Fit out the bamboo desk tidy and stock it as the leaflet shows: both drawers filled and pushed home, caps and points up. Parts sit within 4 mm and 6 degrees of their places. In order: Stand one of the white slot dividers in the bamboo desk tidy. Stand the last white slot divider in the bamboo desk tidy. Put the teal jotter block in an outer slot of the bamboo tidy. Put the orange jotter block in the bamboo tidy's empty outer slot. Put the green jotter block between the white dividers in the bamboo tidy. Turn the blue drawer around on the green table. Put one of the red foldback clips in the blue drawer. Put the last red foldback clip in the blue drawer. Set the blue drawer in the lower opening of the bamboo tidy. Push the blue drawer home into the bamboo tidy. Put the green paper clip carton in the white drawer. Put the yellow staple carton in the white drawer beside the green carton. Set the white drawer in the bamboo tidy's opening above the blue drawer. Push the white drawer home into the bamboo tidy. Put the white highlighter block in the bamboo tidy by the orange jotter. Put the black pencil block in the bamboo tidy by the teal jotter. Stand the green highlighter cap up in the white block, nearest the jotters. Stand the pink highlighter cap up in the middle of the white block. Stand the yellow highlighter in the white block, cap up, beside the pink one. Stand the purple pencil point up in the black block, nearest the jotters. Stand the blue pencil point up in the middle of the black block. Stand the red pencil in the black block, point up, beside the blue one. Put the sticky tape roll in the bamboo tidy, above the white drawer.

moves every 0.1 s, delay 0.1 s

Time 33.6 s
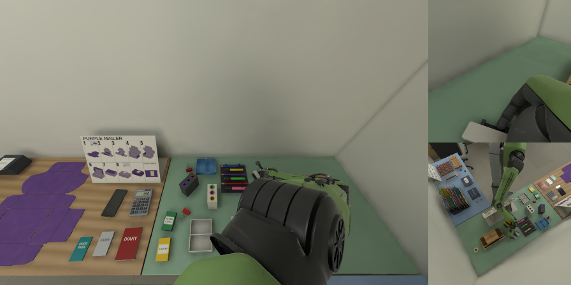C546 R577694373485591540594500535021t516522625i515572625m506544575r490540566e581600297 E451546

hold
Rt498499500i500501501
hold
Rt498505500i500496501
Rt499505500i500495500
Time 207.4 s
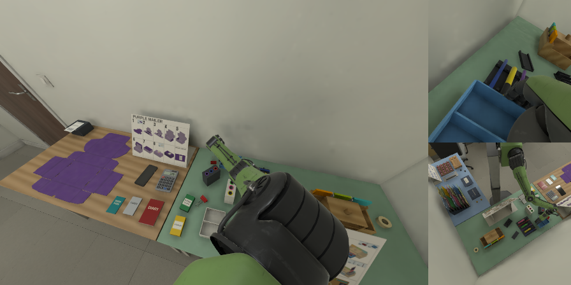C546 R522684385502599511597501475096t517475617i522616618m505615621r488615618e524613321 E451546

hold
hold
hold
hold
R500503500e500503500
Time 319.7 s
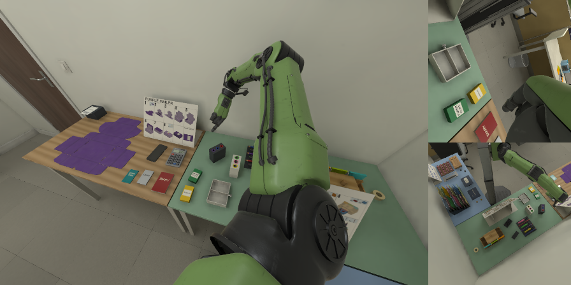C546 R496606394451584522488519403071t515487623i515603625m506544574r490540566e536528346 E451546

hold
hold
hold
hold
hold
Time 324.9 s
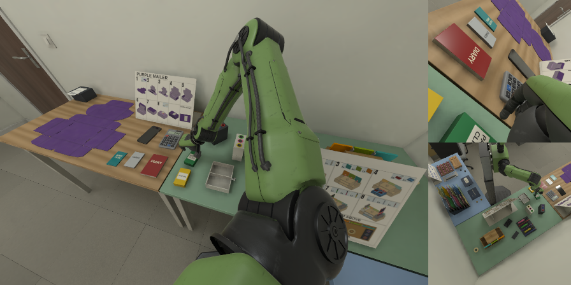C546 R468630364510597523408500540046t515505624i515588625m506544574r490540566e520518344 E451546

hold
R500503500e500503500
R500511500e500511500
R500519500e499518500
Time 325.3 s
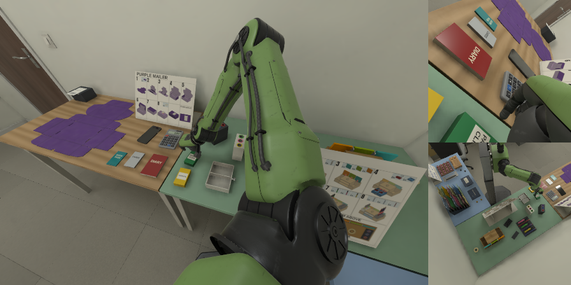C546 R468630364510597523408500540046t515505624i515588625m506544574r490540566e520518344 E451546

R500522500e498521500
R499520500e500520500
R499514499e500515500
hold
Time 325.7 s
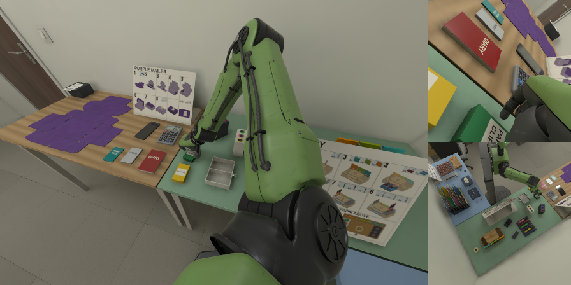C546 R468630364511597523408500540046t515505624i515588625m506544574r490540566e520518344 E451546

hold
R501499500t500502500i500497500
Rt500505500i500493500
hold
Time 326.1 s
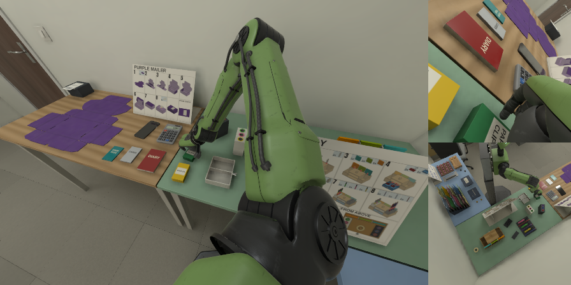C546 R468630364510597523408500540046t515505624i515588625m506544574r490540566e520518344 E451546

Rt500504500i500494500
Rt500504500i500495500
Rt500504500i500495500
Rt500504500i500495500
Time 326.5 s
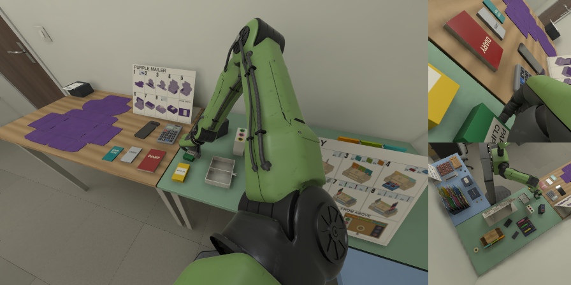C546 R468630364510597523408500540036t515511624i516580625m506544574r490540566e520518344 E451546

Rt500504500i500496500
Rt500501500i500499500
Rt500505500i500495500m500500499r500500498
Rt500510499i500491499m500500497r500500497
Rt501511499i501489499
Rt501513498i501488498m500500497r500500497
Ri501487498m500500497r500500497
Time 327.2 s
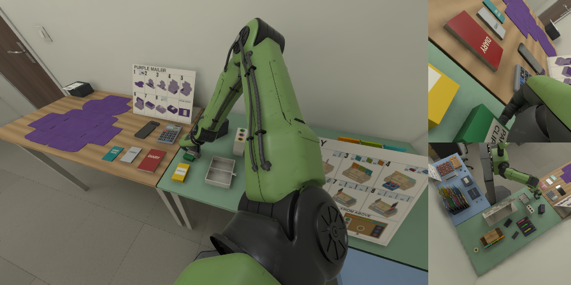C546 R468630364510597523408500540031t515514624i515576625m506544572r490540564e520518344 E451546

Rm500500497
Rt500512499m500500497r500500497
hold
Rm500500497r500501497
R500496500e499496500
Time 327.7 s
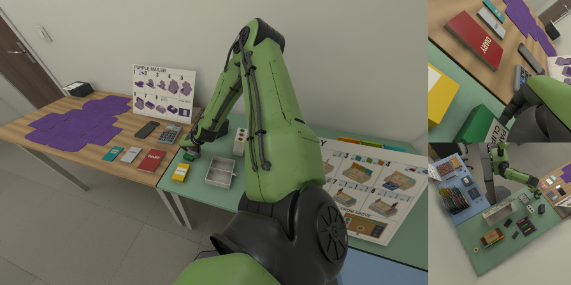C546 R468630364510597523408500540031t515514624i515576625m506544568r490540560e520518344 E451546

R500489500m500500497r500501498e499489500
R500481500e500482500
R500476499m500501498r500501498e502478500
R500476499e501477500
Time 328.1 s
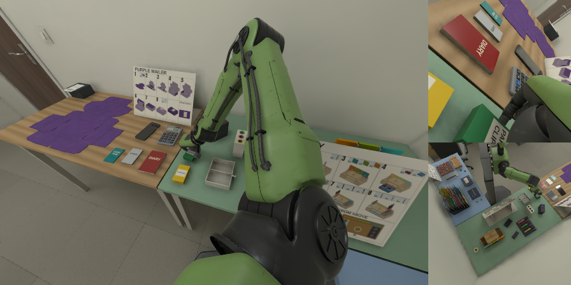C546 R468630364511597523408500540031t515514624i515576625m506544564r490541557e520518344 E451546

R500482500e499481500
R500490500e499490500
Re499497500
hold
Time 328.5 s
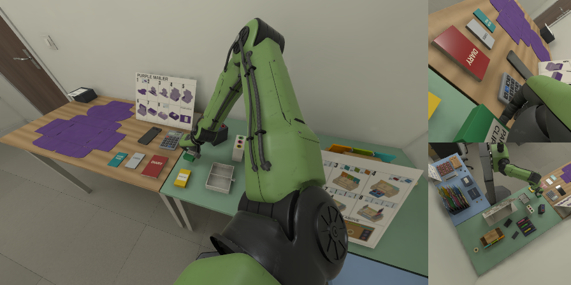C546 R468630364510597523408500540031t515514624i515576625m506545563r490542556e520518344 E451546

hold
hold
R500500500 B499500501
B495500501
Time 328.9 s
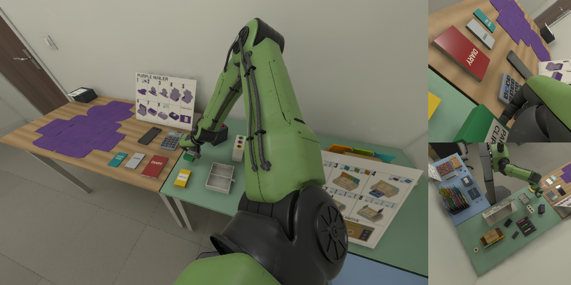C546 R468630364511597523408500540031t515514624i515576625m506545563r490542556e520518344 E451546

B492500500
B493500500
B497500493
B500500477
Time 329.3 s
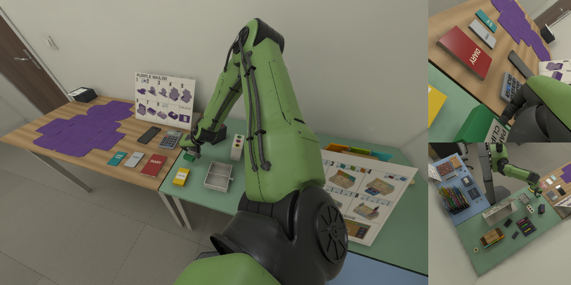C546 R468630364510597524408500540031t515514624i515576625m506545563r490542556e519518344 E451546

R500501501 B501500459
B500500448
B500500446
R501499499 B500500452
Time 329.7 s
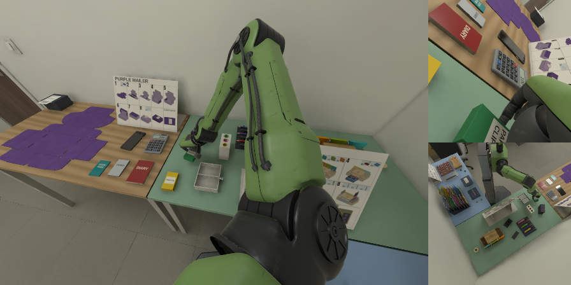C546 R468630364511597523408500540031t515514624i515576625m506545563r490542556e517518344 E451546

R499500500 B500500468
B500500487
R498500500
hold
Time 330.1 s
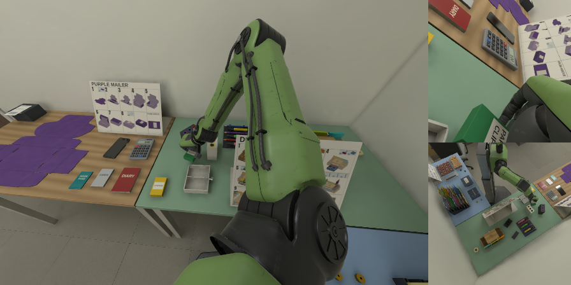C546 R468630364510597523408500540031t515514624i515576625m506545563r490542556e521518344 E451546

hold
hold
R500499500500499500500
R499494502500495500500
